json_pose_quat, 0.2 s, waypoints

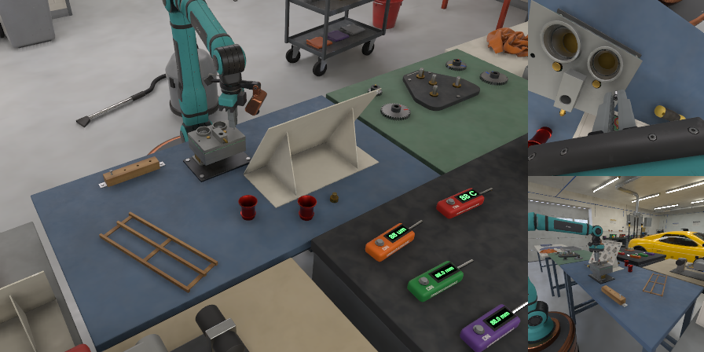R 511 115 139, -2 1 -100, -89 45 2, 8. Base. Camera 1912 -6 1030, -77 12 -62, 16 99 0
{"arm": {"position": [0.511, 0.115, 0.139], "rotation": [0.004, 0.526, -0.850, -0.008], "gripper": 0.008}, "base": [0.000, 0.000, 0.000]}

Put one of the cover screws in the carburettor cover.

{"arm": {"position": [0.511, 0.115, 0.133], "gripper": 0.000}}
